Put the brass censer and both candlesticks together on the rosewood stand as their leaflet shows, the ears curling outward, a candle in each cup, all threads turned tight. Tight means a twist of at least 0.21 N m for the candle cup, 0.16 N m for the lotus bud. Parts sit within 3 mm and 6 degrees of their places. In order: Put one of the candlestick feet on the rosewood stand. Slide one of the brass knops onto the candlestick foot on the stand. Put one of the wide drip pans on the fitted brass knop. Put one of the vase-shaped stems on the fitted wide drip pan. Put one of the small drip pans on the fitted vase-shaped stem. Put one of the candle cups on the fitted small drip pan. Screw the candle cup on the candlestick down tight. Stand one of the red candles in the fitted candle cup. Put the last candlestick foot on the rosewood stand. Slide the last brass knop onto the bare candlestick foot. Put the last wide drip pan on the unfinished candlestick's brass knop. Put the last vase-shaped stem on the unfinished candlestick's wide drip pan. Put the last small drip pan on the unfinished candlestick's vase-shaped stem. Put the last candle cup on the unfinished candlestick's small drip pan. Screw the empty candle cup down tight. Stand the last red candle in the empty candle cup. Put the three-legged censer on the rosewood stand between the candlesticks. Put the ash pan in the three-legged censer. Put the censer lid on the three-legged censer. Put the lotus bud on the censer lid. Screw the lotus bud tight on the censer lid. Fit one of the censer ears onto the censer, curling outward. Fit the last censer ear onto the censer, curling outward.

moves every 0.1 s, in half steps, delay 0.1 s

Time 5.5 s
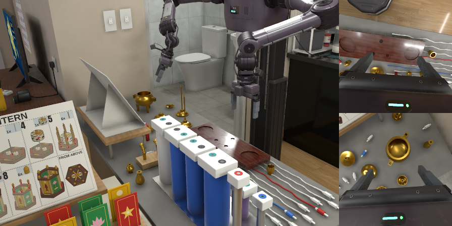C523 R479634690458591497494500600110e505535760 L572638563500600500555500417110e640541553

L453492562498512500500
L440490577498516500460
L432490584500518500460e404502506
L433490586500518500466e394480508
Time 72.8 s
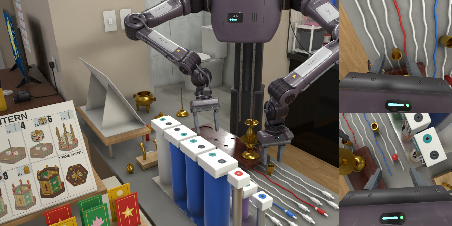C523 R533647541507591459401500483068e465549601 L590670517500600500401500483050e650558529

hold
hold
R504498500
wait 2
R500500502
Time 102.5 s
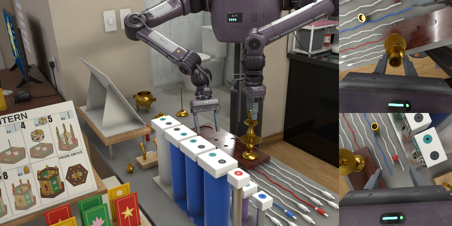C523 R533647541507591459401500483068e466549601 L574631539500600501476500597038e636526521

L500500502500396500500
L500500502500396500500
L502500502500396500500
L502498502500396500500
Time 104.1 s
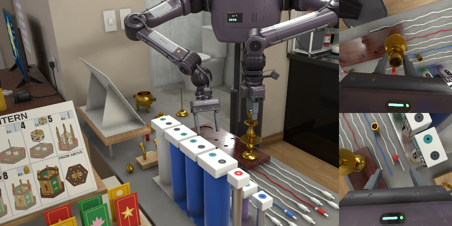C523 R533647541507591459401500483068e465549601 L574631538500600500524500403031e640534521

hold
L500498500500508500500
L500500500500546500500
L500504502500588500500e488484499
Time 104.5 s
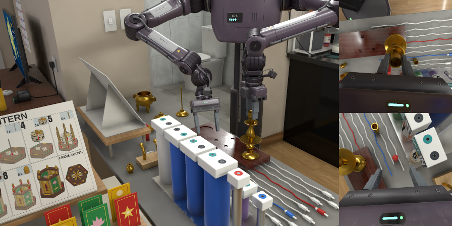C523 R533647541507591459401500483068e465549601 L574631538500600500531500405028e639534521

L500508502500606500500
L500510502500608500500
L500510502500610500500
L500510502500610500500
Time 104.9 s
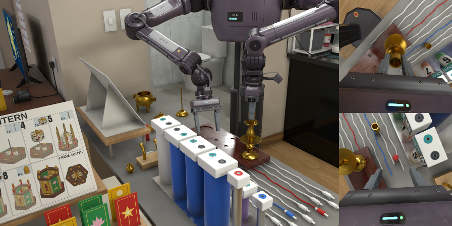C523 R533647541507591459401500483068e466549601 L574631538500600500459500409028e638530521

L500510502500610500500
L500510502500610500500
L500510504500610500500e478480502
Re500500498 L502510504500610500500e478474504
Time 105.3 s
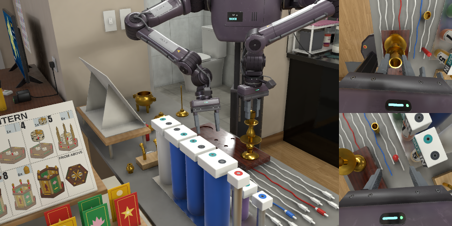C523 R533647541507591459401500483068e466549601 L574631538500600500405500469028e636526521

L502510504500610500500e482474501
L502510504500610500500e476478504
L502510504500610500500e478484504
L502510502500610500500e490496501
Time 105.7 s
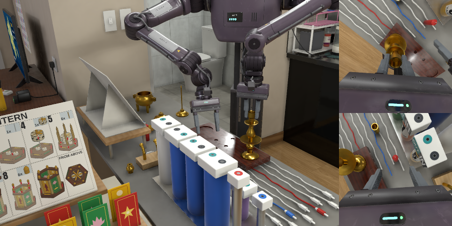C523 R533647541507591459401500483068e466549600 L574631538500600500413500549028e632519521

L502510502500610500500e500510498
L502510502500610500500e498508498
L504510502500610500500e494508500
L504510502500610500500e494504500
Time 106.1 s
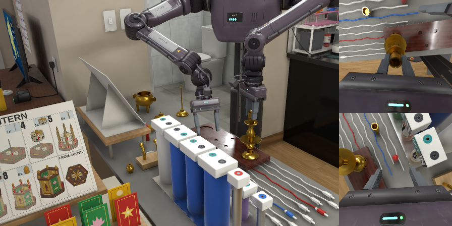C523 R533647541507591459401500483068e466549600 L574631538500600500478500598028e631518521

L504510502500612500500e496508500
L502510502500612500500e492506501
L504510502500612500500e500512498
L504510504500612500500e490500501
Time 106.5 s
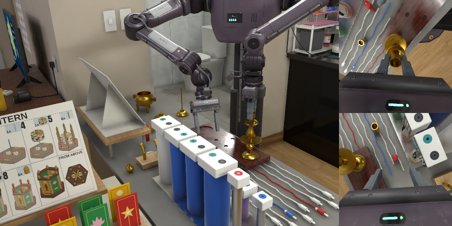C523 R533647541507591459401500483068e465549601 L574631538500600500557500582028e630517522

L504510504500610500500
L502510502500604500500
L504510502500566500500
L504510502500524500500
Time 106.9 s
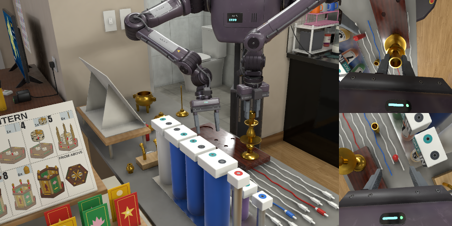C523 R533647541507591459401500483068e466549600 L574631538500600500599500515028e628514522

hold
hold
hold
L502502504
L502498504500502500516
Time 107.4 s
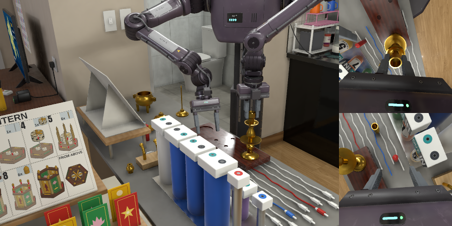C523 R533647541507591459401500483068e466549600 L574631538500600500600500505028e628513522

L502496504
hold
hold
hold
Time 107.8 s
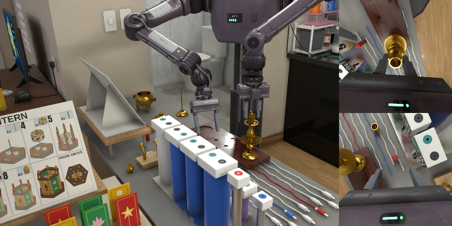C523 R533647541507591459401500483068e465549601 L574631538500600500600500505042e628513522

hold
L502500500
hold
hold
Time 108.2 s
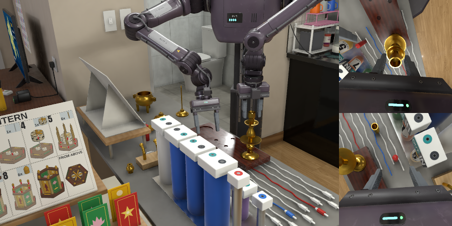C523 R533647541507591459401500483068e465549601 L574631538500600500600500504044e628513522

hold
R502500496504514500476 L502478502
R501502486508528501500 L502458502
R500504478514544501500 L508448497500496500500
R502506472520556498500 L518450495502488500500
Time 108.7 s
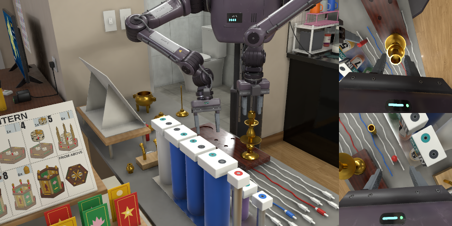C523 R533647539503592461400500493068e468551597 L574626538500600500600500504044e629510523

R501506468522562496500e559524439 L531466487502478500500
R504506470520562496500 L547490480502468500500
R504512476518556495500 L558510475504458502500
R505520482513544493500 L568522468504450502500
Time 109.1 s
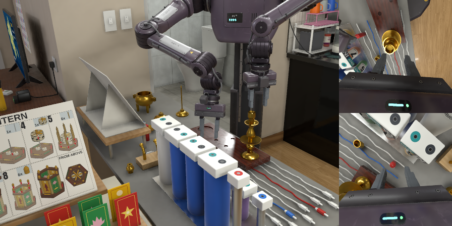C523 R533649532491597477407500537044e479556586 L580620535500600501598500520044e639506524

R503530488508526495500 L575530464504442502500e597548506
R500536498502512500500 L579534462504436504500e616572517
R500524502 L585536461504436504500e617574531
L587534461504436504500e602566542
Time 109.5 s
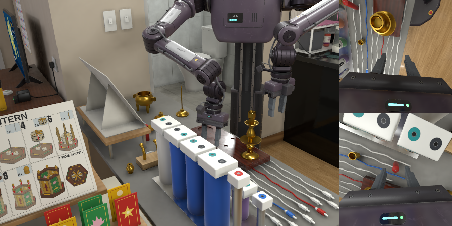C523 R533655529490599486418500557044e486560583 L596626527496600504580500560044e661516526

R500498502500500500500 L585534459504436504500e588550547
L583534457502436504500
L581534457500436504500
R496500502 L581534457500436504500
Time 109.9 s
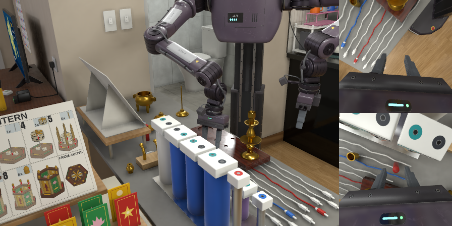C523 R534656529490598486418500558044e486561583 L615634518491599505542500591044e682527537

L583534457500436506500
L581532457500436506500
L581532457498436504500
L575530460498442504500
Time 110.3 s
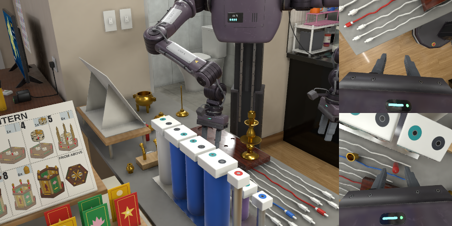C523 R533656529490598486418500557044e486561583 L634642508486599500494499600044e692530547

L558522469498454504500
L537512481498470502500
L517506493498486500500
L506500500498496500500
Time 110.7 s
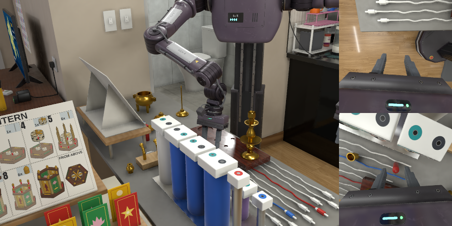C523 R534656529490598486418500557044e486561583 L647647501484599494460499591044e695532551

hold
hold
hold
hold
L496498502
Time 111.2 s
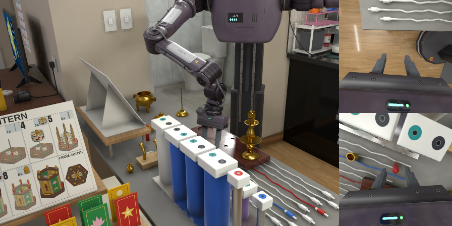C523 R533656529490598486418500557044e486561583 L648647500484598493458500591044e696532552

L494498502
hold
hold
hold
R500506504
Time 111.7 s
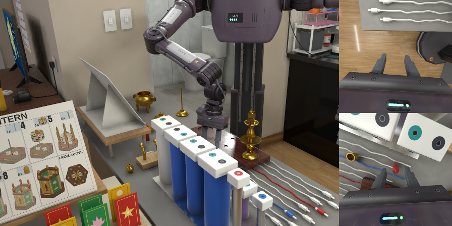C523 R533656529490598486418500557044e486561583 L648647500484598493458500591044e695532552

R500510506
R500512506
R502512506
R502518504
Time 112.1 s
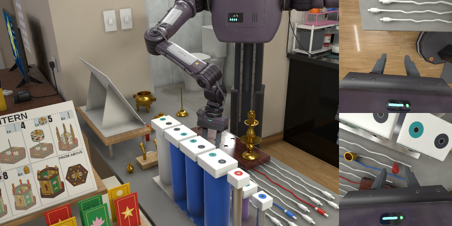C523 R534659530490598486418500558044e486562583 L648647500484598493458500591044e695532552

R500524504
R498536504
R498542502
R498536502
